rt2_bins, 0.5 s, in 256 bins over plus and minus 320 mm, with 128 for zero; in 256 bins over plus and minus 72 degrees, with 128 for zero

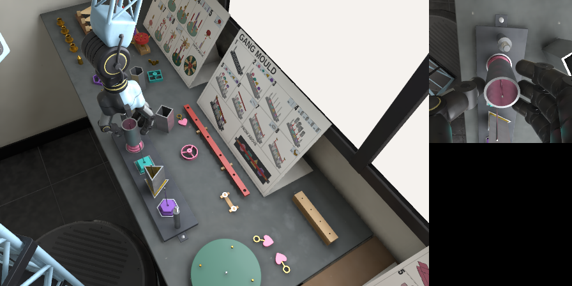R 366 -176 117, 5 -2 -100, 69 -72 5, 42, tips 0 -32 176, 30 28 178, 0 33 178, -30 29 178. Camera -172 -514 905, 57 9 -82, 23 -97 6

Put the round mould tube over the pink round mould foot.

0 128 128 126 130 127 128 209 128 127 128 128 128 128 128 128 128 128 129 128
